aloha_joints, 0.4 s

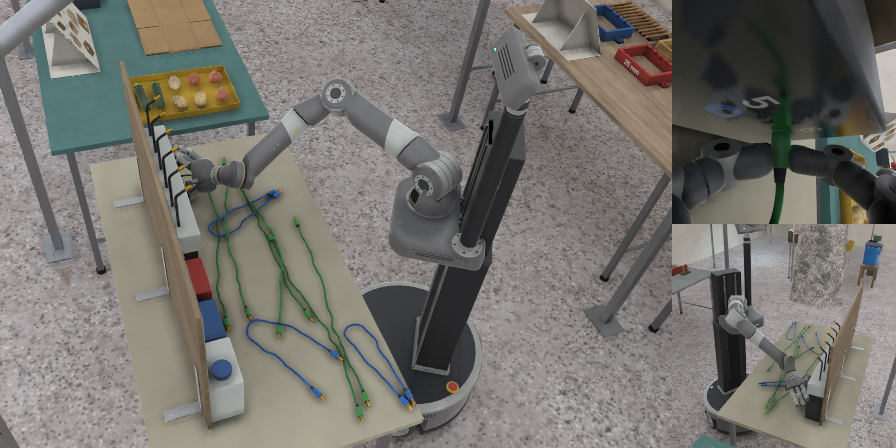R joints 34 75 50 88 37 -55 -23, 900 -67 858, 88 -21 -43, 28 -48 83, 7, tips 0 -19 156, 30 106 172, 0 12 159, -30 94 177. Torso joints 742. Base. Camera 230 1498 2454, 5 -68 -73, -98 -17 9
[0.594, 1.304, 0.869, 1.534, 0.652, -0.968, -0.395, 0.05, 0.000, -0.019, 0.156, 0.030, 0.106, 0.172, 0.000, 0.012, 0.159, -0.030, 0.094, 0.177, 0.742, 0.000, 0.000, 0.000]

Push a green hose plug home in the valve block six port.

[0.606, 1.293, 0.870, 1.558, 0.645, -0.976, -0.382, 0.00, 0.000, -0.002, 0.146, 0.030, 0.108, 0.170, 0.000, -0.018, 0.139, -0.030, 0.094, 0.177, 0.742, 0.000, 0.000, 0.002]
